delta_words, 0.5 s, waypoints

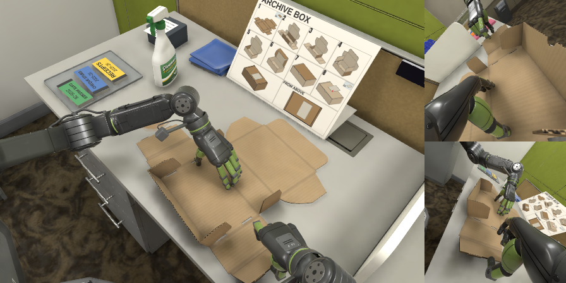R 124 721 297, -7 98 16, -37 -17 91, 36, tips 15 12 110, 15 81 111, 6 44 74, -10 40 66, -21 39 60. L 10 765 542, 3 100 0, -74 2 68, 96, tips 17 8 123, 21 -105 125, 4 -107 126, -12 -107 121, -28 -104 102. Base. Camera 781, 1 76 65, 100 -1 0

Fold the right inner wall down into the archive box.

R left 7 down 1 away 12 tipnear 2 tipright 1 close 15t499510500i500500500m500500500r500500500l500500500 L left 1 down 14 near 2 tipaway 1 tipleft 3t500500501i500499500m502495500l500500500 B500500500
